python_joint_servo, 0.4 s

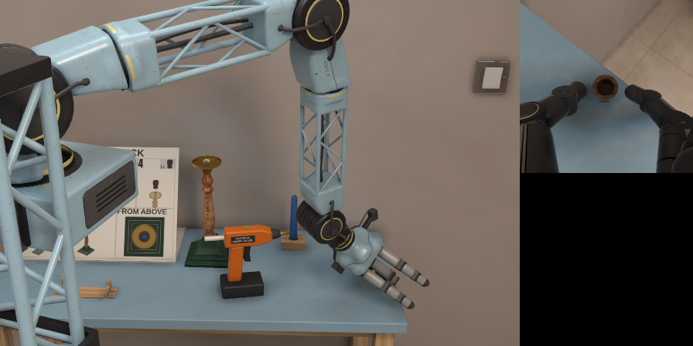R joints 40 76 7 99 3 -38 80, 701 -444 48, 57 -40 -72, -57 -82 0, 50, tips 0 -38 176, 30 125 157, 0 35 178, -30 124 157. Torso joints 714. Camera -658 -627 878, 87 31 -39, 34 -94 0
arm.servo_j([0.705, 1.319, 0.115, 1.721, 0.050, -0.669, 1.402])
arm.gripper.move(0.050)
arm.move_thumb(0.000, -0.038, 0.176)
arm.move_index(0.030, 0.125, 0.157)
arm.move_middle(0.000, 0.035, 0.178)
arm.move_ring(-0.030, 0.124, 0.157)
torso.move(0.714)

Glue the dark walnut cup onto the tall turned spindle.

arm.servo_j([0.704, 1.334, 0.115, 1.696, 0.049, -0.660, 1.401])
arm.gripper.move(0.042)
arm.move_thumb(0.000, -0.033, 0.175)
arm.move_index(0.030, 0.122, 0.159)
arm.move_middle(0.000, 0.029, 0.177)
arm.move_ring(-0.030, 0.122, 0.158)
